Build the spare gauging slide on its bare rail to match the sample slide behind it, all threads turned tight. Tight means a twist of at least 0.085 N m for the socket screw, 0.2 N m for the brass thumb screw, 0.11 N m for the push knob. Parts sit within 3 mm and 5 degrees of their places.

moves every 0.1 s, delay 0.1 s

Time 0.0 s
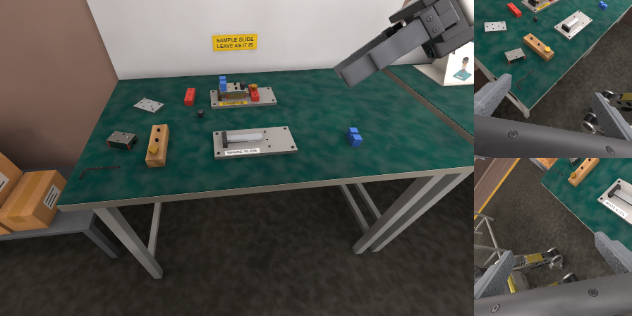C547 R533534320426567499532536587110e614543279 L394544311560565547562500422110e370545224

hold
B504500495
B515500482
B530499465
R501501503 L501501504 B542498450
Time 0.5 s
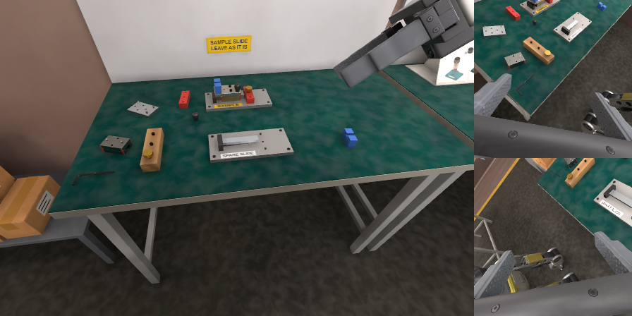C546 R533534320426567500532536588110e614543280 L394544312560565547562500422110e370546225

B550497440
L501500501 B553497436
R501501500 B552497438
B546498444
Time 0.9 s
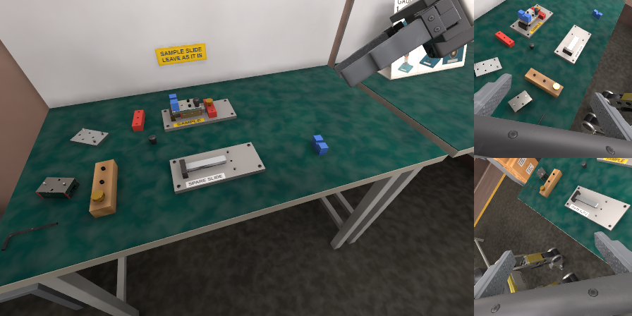C547 R534534320426567500532536587110e613542279 L395544312560565547562500422110e370545218

B536498456
B523499472
B509500489
R498498498 L499499497
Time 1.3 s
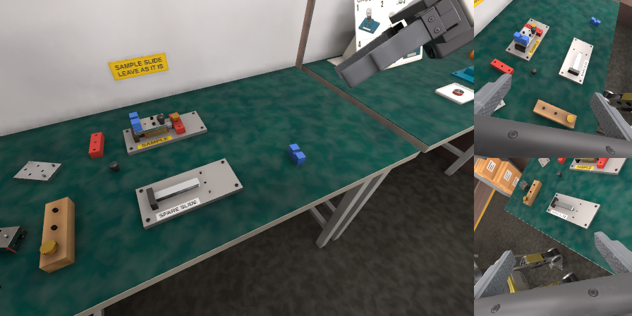C547 R534535320426567499532537587110e613542278 L395544312560565547562499422110e370545223

hold
R500500500
hold
hold
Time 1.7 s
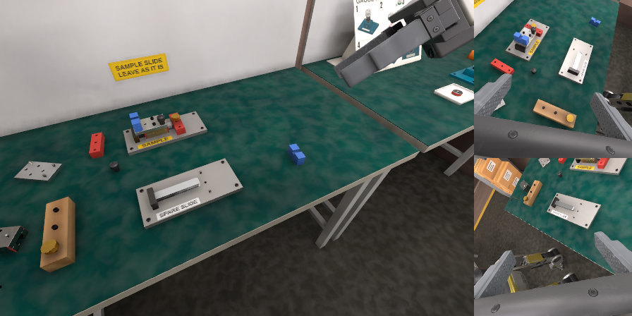C547 R533534320426567499532536587110e614542279 L395544312560565547562500422110e370545224

R500500500
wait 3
L495514497500504501460
L489529494499509502500
L484542492498513503500
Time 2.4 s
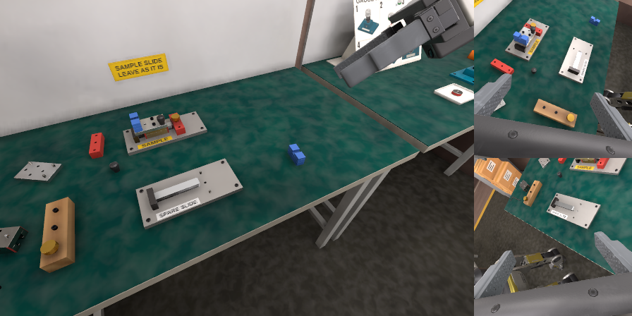C547 R533534320426567499532536587110e614543279 L393548311561566544559500419087e371548224

L481550490498516505500
L479554489498517505500
L478554489498517505500
L478554488498517505500
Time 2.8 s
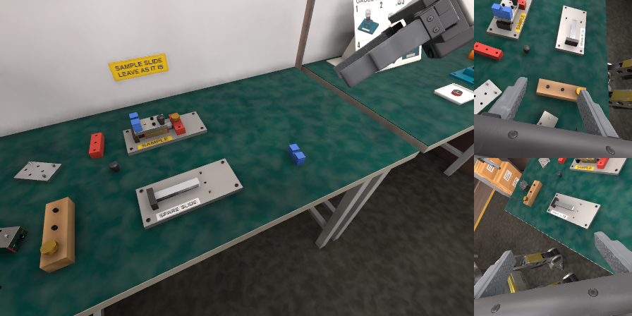C547 R533534320426567499532536587110e614543279 L386567307565570529540501408070e371549225

L479553489498517505500
L481547490499515505500
L485540492499512504500
L491531495499508503500
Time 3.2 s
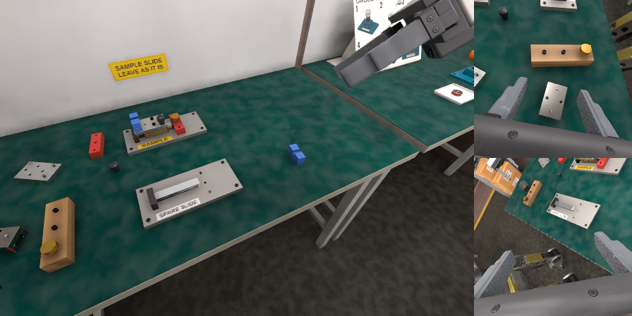C547 R533534320426567500532536587110e614543279 L375592302565575510514500401070e373553233

L496522498
L498512499500501501500
L499504500
hold
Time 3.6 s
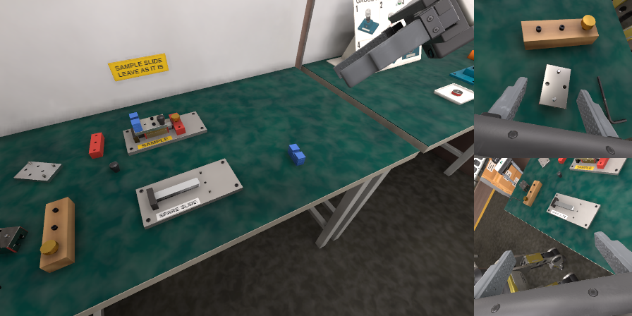C547 R533534320426567500532536587110e614543279 L374601301564576505508500400070e374556235

hold
L507507498500499500500
L513514495500498500500
L512519496
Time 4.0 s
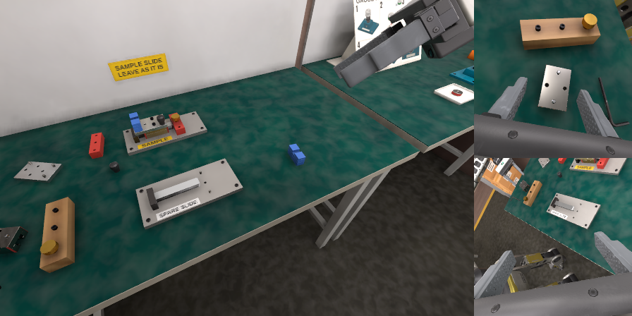C547 R533534320426567499532536587110e614543279 L377604300564577506510500400070e374556232

L508520499
L506518500
L504513500
L502506500
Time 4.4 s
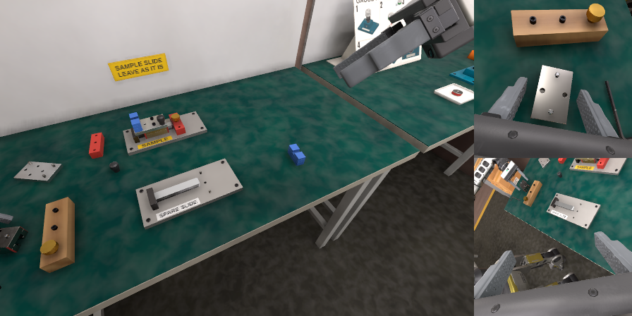C547 R533534320426567499532536587110e614543279 L379611299564577507510500401070e375560231

hold
L500500500
L500500500500500500460
L500500500500500500460
L500500500500500500460
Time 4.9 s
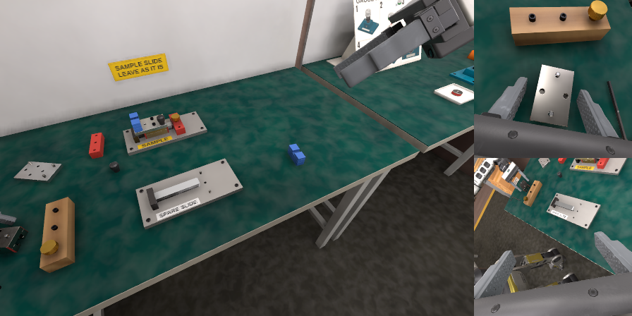C547 R533534320426567499532536587110e614543279 L379612299564577507510500401047e375560231

L500500500500499500490
L500500500500499500490
L500500500500500500490
hold
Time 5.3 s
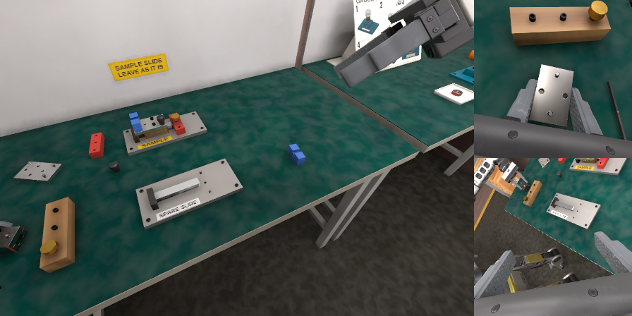C547 R533534320426567499532536587110e614543279 L379612299564577507511500401044e375560231

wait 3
L501487501
L503472502
L514461506500499500500
L527460510500498500500
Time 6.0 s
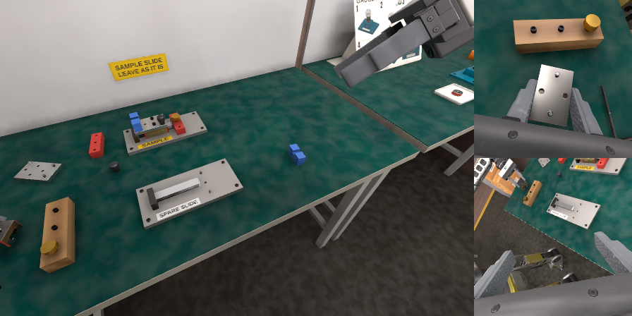C547 R533534320426567499532536587110e614543279 L381604300564577507511500401044e374557230

L540471515500496500500
L550486519500495499500
L555495521500496499500
L555497521501496499500
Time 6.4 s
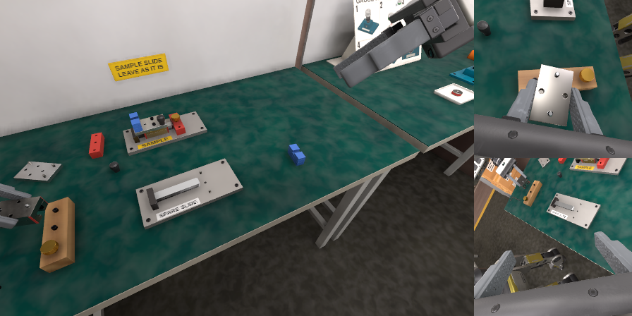C547 R533534320426567499532536587110e614543279 L400595307563577510516499401044e373555229

L555498521501495499500
L556499522500495499500
L556499522501495500500
L556498522501495500500
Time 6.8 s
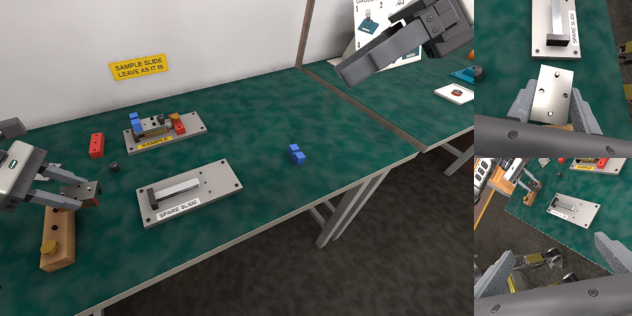C547 R533534320426567499532536587110e614542279 L425595316562577514523499403044e377563237

L556498522501495499500
L556498522501495499500
L556498522500496499500
L556498522500496499500
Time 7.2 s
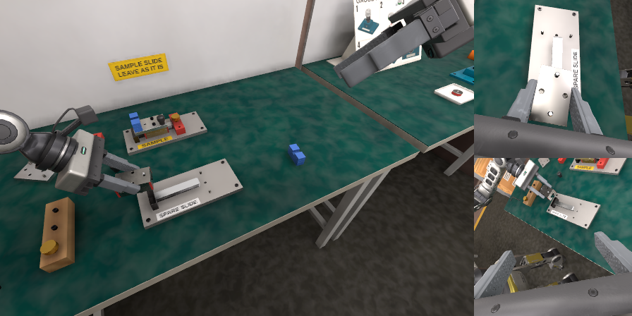C547 R533534320426567499532536587110e614542279 L453595326561577519531499405044e389574253

L556499522501495500500
L556499522501495500500
L555498522501495499500
L553499521501496499500
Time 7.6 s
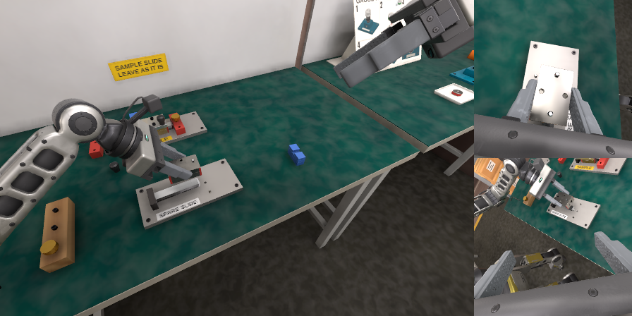C547 R533534320426567499532536587110e614542279 L477595335559577524538499408044e405579268

L545506517501497500500
L534514513501497500500
L519518508
L508518504
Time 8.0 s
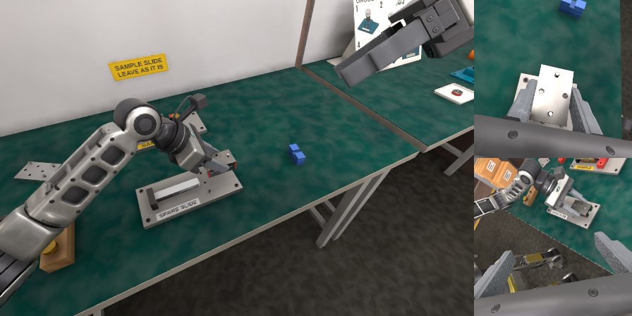C547 R533535320426567499532536587110e614542279 L492600341558577527542500409044e416581273

L503511501
hold
L500498500
hold
L499499500
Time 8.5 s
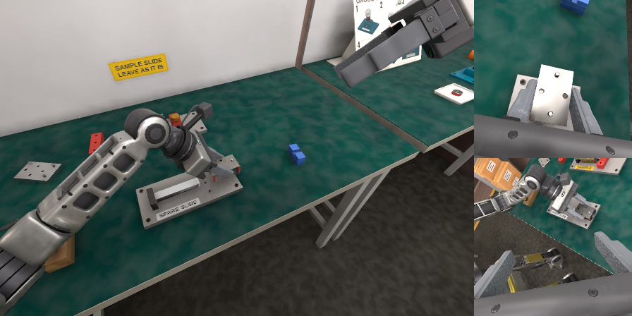C547 R533534320426567499532536587110e614543279 L493604341558577527542500409044e417583273

L494505499500499500500
L489510497
L486509495501499499500
L486505495
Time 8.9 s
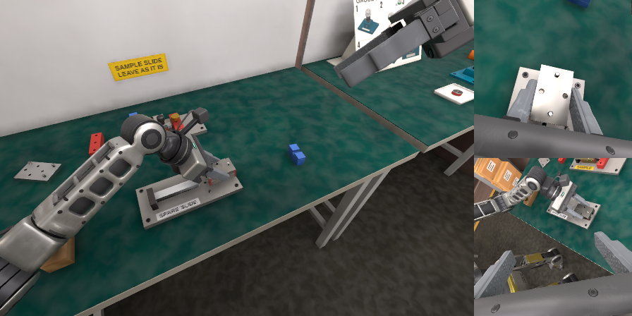C547 R533535320426567499532536587110e614543279 L489607340558576528543500410044e414584269

L489502495500500500500
L491499496
L493498496
L492499496
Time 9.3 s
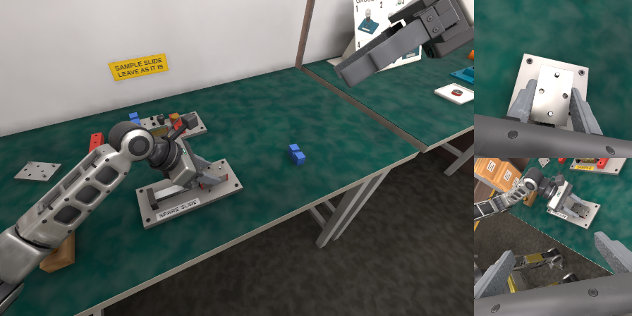C547 R533535320426567499532536587110e614543279 L485608338558576528543500410044e412584267

L489499495
L487498493
L484498491
L481499490e483496488
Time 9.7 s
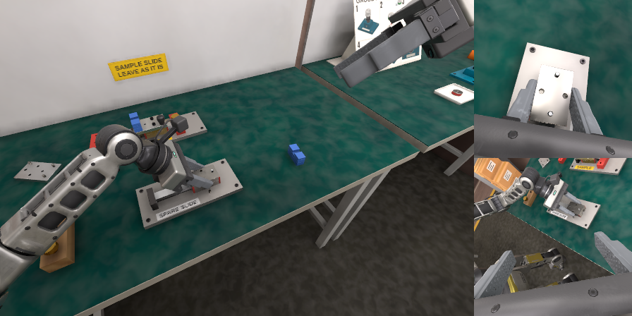C547 R533534320426567499532536587110e614543279 L480608336558576528543500410044e408584264

L479499490e482495488
L480498491e484495487
L483499492e487496488
L485499493
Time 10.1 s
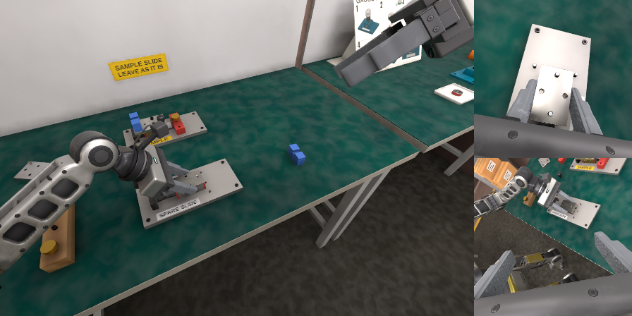C547 R533534320426567499532536587110e614543279 L470608331558576528543500410044e399582257

L487499493
L491498495
L495499497
hold
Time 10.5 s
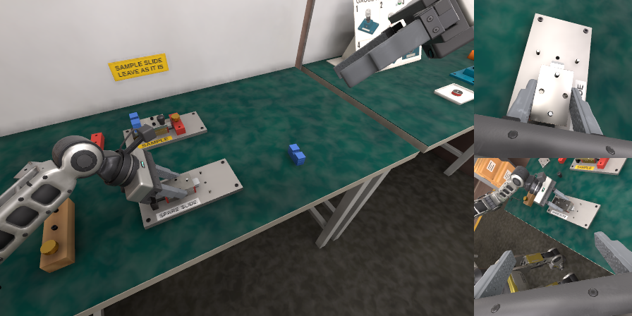C547 R533535320426567499532536587110e614543279 L466608329558576528543500410044e396581254

hold
hold
L500499500500500500515
hold
L500500500
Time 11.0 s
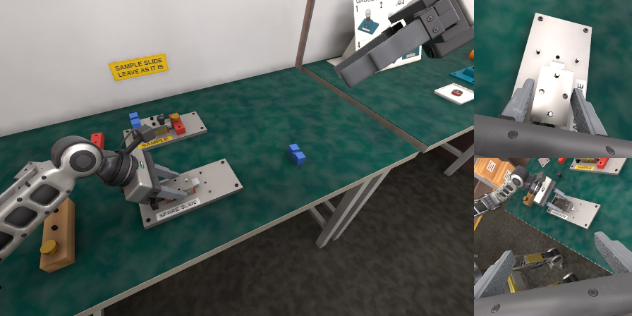C547 R533534320426567499532536587110e614543279 L466608329558576528543501410059e396581254

hold
hold
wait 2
L500486500
L498471503502500501500
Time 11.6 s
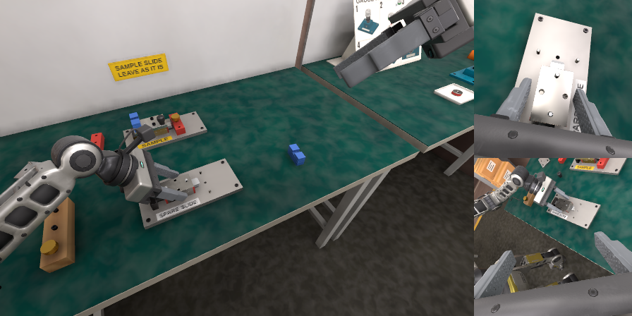C547 R533535320426567499532536587110e614543279 L466607329558577528543500410059e396580255

L490464518512499505500
L482464536522498510491
L475468548531497515500
L471472554537498519500
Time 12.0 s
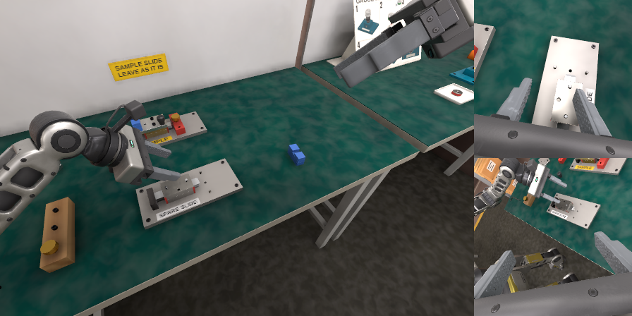C547 R533535320426567499532536587110e614543279 L461592340549573547543527414050e394576259

L470469551539500522500e495494501
L471464545538501524500
L475459537537502526500
L480456530536504528500
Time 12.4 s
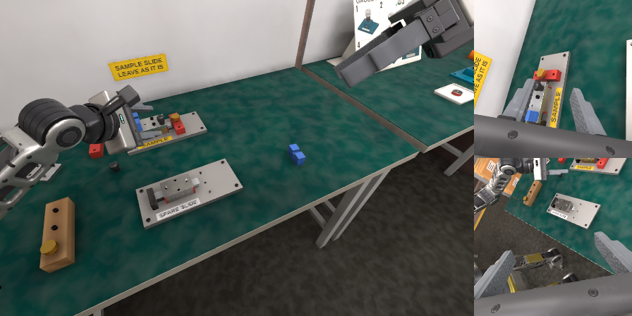C547 R533534320426567499532536587110e614543279 L449579360531551580528575441050e393574260

L485455522534504530500
L491456515533504531500
L497458509532505532500e496495500
L502460504530506533500e495494500
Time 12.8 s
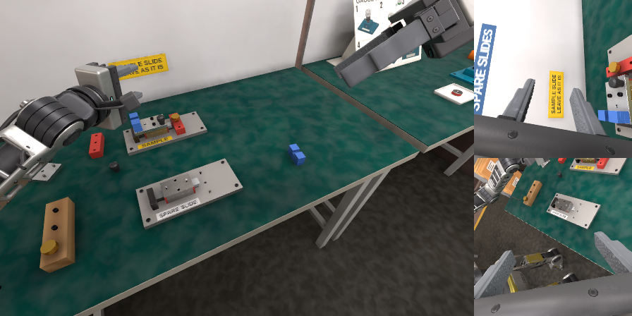C547 R533534320426567499532536587110e614543279 L443557371522510597479598495050e391572260

L507464500528506534500e497496501
L511469496527506534500e498497501
L515476492526506535500e497496500
L518482490525506536500
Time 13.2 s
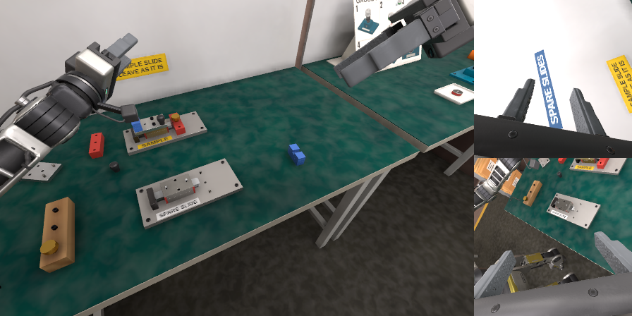C547 R533534320426567499532536587110e614542279 L446542370534482592435567537050e390570260

L521489489524506537500
L522495488523506538500
L521504487521506538500
L519513488520506539500
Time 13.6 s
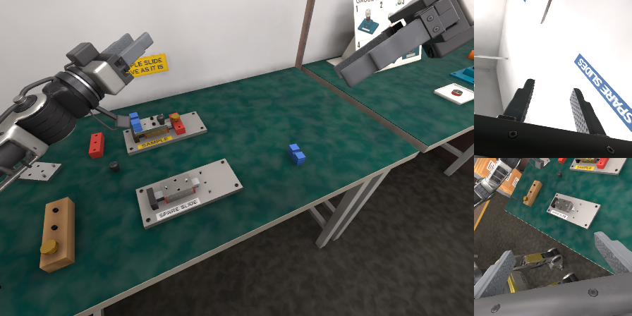C547 R533534320426567499532536587110e614542279 L455538365553475581418512557050e388567261

L516521489519507540500
L512526490517507540500
L507531492516507541500
L502535494515506541500e491478502
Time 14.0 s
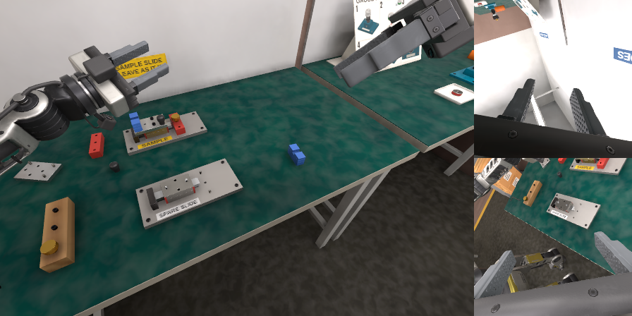C547 R533534320426567499532536587110e614542279 L462546360572491569437448558050e384560261

L495539496514506541500
L487542498512506542500
L479543500510506543500
L471543501509506544500
